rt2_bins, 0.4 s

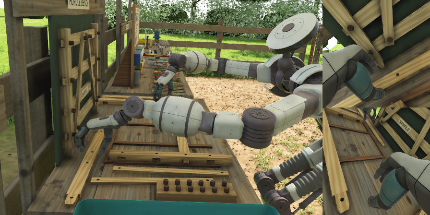R 761 -232 103, 1 1 -100, 74 67 1, 54, tips 22 20 153, 30 95 155, 5 95 155. L 1060 384 58, 27 1 -96, -96 0 -27, 51, tips 21 -22 153, 30 -94 154, 6 -94 154. Base. Camera 835 1540 588, -3 -96 -29, -100 2 5

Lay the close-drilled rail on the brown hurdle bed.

0 147 53 130 127 128 174 138 128 128 128 128 128 128 128 128 128 128 128 128 128 128 128 144 128 128 128 128 128 128 128 128 128 128 128 128
